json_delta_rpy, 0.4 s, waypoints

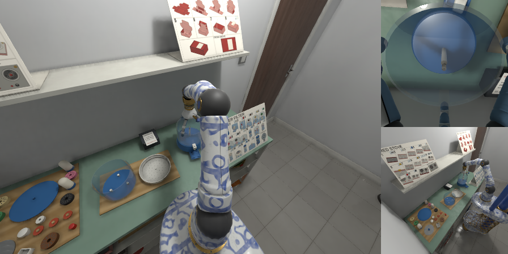R 550 -194 1045, 1 -1 -100, 44 90 -1, 142, tips 0 -96 137, 83 47 138, -83 48 138. Base. Camera 13 109 1622, 63 -36 -69, -50 -87 0

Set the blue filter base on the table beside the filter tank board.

{"arm": {"position": {"x": -65.2, "y": 21.6, "z": 1.7}, "rotation": {"roll": 0.3, "pitch": 0.3, "yaw": -16.1}, "thumb": {"thumb_x": 0.0, "thumb_y": 31.9, "thumb_z": 9.9}, "index": {"index_x": -45.2, "index_y": -25.9, "index_z": 11.1}, "middle": {"middle_x": 44.7, "middle_y": -25.3, "middle_z": 11.0}}, "base": {"forward": 0.0, "left": -0.5, "turn_left": 0.0}}
